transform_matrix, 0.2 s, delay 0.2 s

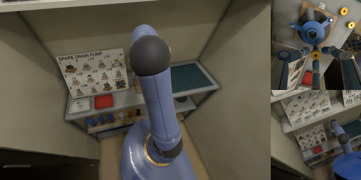R 502 8 150, 0 -1 -100, -99 10 0, 32, tips 0 -24 146, 21 12 146, -21 12 147. Base. Head -11 55. Camera 11 138 675, 57 -11 -82, -18 -98 0
matrix: -0.102 -0.995 0.003 0.502 -0.995 0.102 -0.010 0.008 0.009 -0.003 -1.000 0.150; gripper: 0.032; thumb: 0.000 -0.024 0.146; index: 0.021 0.012 0.146; middle: -0.021 0.012 0.147
base: 0.000 0.000 0.000
head: -0.185 0.953

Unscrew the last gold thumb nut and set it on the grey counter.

matrix: -0.101 -0.995 0.002 0.502 -0.995 0.101 -0.010 0.008 0.010 -0.003 -1.000 0.150; gripper: 0.019; thumb: 0.000 -0.016 0.147; index: 0.014 0.008 0.147; middle: -0.015 0.008 0.147
